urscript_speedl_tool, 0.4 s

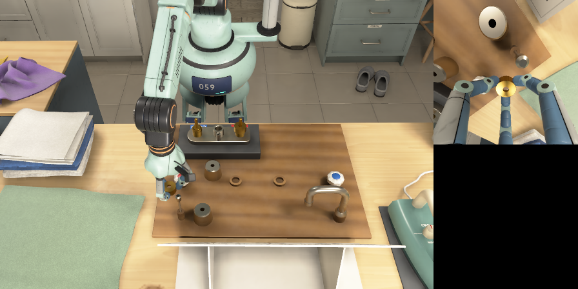R -142 808 613, 0 100 0, -96 0 -27, 29, tips 0 -22 146, 19 11 146, -20 12 146. Base. Camera 1738, -2 73 68, 100 3 0

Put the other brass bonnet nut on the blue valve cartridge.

speedl(in_tool([-0.086, -0.057, -0.149, 0.00, 0.01, -0.45]), a=5)
rq_move(229)
set_thumb([0.000, 0.000, 0.000])
set_index([0.000, 0.000, 0.000])
set_middle([0.000, 0.000, 0.000])
set_base([0.000, 0.000, 0.000])
